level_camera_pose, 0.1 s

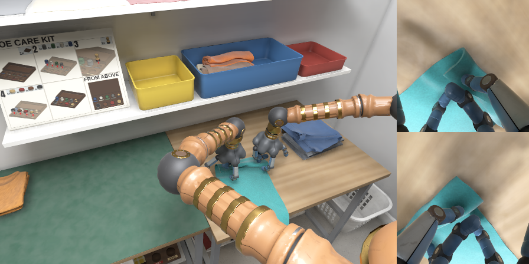R 300 876 846, -8 99 8, 32 11 -94, 25, tips 0 -10 179, 139 0 161, 0 34 180, 22 0 138. L 143 888 816, 0 99 17, -32 -16 94, 37, tips 0 10 179, 140 0 161, 0 -47 179, 23 0 138. Base. Camera 920, 0 64 77, 100 -1 0
R575719461492599508532511406025t500500500i500500500m500500500r500500500 L536722454500599517468484594037t500500500i500500500m500500500r500500500 B500500500

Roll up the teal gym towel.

R575719461492599508532511406020i501500499m500495499
